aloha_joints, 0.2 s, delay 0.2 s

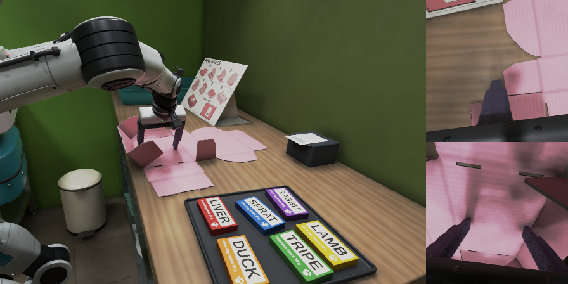R joints 113 31 -119 94 -54 48 144, 502 -35 19, 6 47 -88, -99 13 0, 104. L joints 108 23 -114 66 -79 70 35, 643 172 29, 27 0 -96, -11 -99 -3, 0. Torso joints 267. Base. Camera 224 -789 358, 51 78 -37, 85 -53 5
[1.877, 0.395, -1.986, 1.159, -1.372, 1.222, 0.603, 0.00, 1.971, 0.533, -2.085, 1.642, -0.934, 0.833, 2.516, 0.81, 0.267, 0.000, 0.000, 0.000]

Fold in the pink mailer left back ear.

[1.866, 0.385, -1.985, 1.140, -1.371, 1.219, 0.594, 0.00, 1.957, 0.519, -2.110, 1.645, -0.961, 0.819, 2.522, 0.81, 0.266, 0.000, 0.000, 0.000]
